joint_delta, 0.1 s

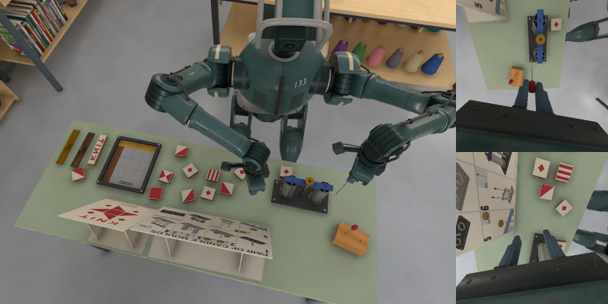R joints 126 22 -119 104 -59 72 143, 419 -70 991, 0 0 -100, -97 -26 0, 46. L joints 119 48 -90 102 114 -106 124, 414 217 1110, 1 0 -100, -92 39 0, 15. Torso joints 341. Base. Camera 774 -107 1890, -46 -5 -88, -9 100 -1

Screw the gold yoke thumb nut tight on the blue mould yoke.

R503574471515476512445500 L524445514516548505565485 T499 B500500500
